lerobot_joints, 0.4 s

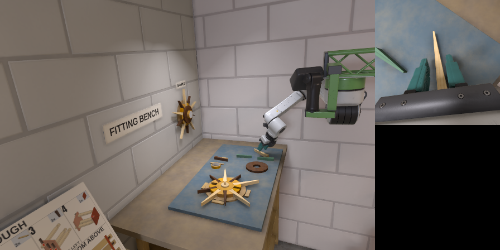R joints 82 103 -118 122 -137 59 101, 712 -280 67, 46 -39 -80, -65 -76 0, 33. Torso joints 449. Base. Camera 442 1172 679, 46 -84 -28, -89 -46 -9
{"j1.pos": 82.4, "j2.pos": 102.9, "j3.pos": -118.5, "j4.pos": 122.2, "j5.pos": -137.3, "j6.pos": 59.0, "j7.pos": 101.0, "grip.pos": 35, "t1.pos": 448.8, "forward.pos": 0.0, "left.pos": 0.0, "turn_left.pos": 0.0}

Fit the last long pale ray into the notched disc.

{"j1.pos": 81.4, "j2.pos": 99.0, "j3.pos": -121.0, "j4.pos": 120.3, "j5.pos": -141.5, "j6.pos": 59.3, "j7.pos": 102.1, "grip.pos": 35, "t1.pos": 450.1, "forward.pos": 0.1, "left.pos": -0.1, "turn_left.pos": 0.0}
